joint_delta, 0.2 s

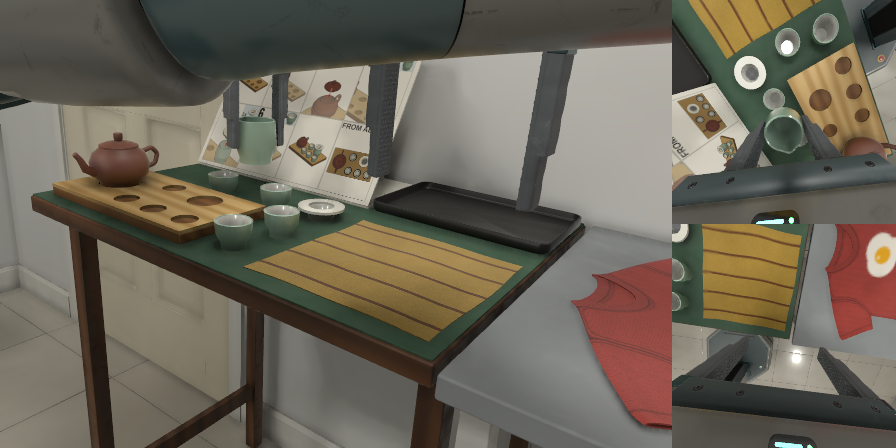R joints 105 70 -81 135 -70 102 -112, 396 -341 160, 0 0 -100, 0 -100 0, 128. L joints 96 25 -87 100 96 -95 -36, 594 75 107, 0 0 -100, -93 36 0, 64. Torso joints 576. Base. Camera -40 -533 271, 77 54 -32, 59 -81 6

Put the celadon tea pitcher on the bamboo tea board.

L502513492547504509776490 B500500500
